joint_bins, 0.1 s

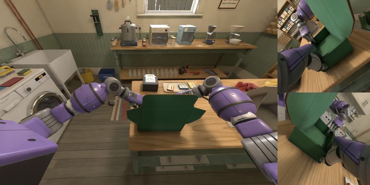R joints 78 17 -47 51 91 -85 -94, 561 -60 924, 10 17 -98, -36 93 12, 0, tips 16 41 123, 17 60 124, 6 45 63, -10 43 56. L joints 48 48 -34 107 75 -65 -41, 465 157 925, 14 -2 -99, -31 95 -7, 0, tips 16 -44 124, 16 -63 124, 7 -45 63, -10 -43 56. Torso joints 482. Base. Head 20 42. Camera 138 29 1379, 69 26 -67, 35 -94 0

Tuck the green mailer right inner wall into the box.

128 128 128 128 128 128 127 0 128 128 128 128 128 128 128 128 128 128 128 128 128 128 128 129 127 129 129 0 128 129 129 128 128 128 128 128 128 128 128 128 128 128 128 128 128 128
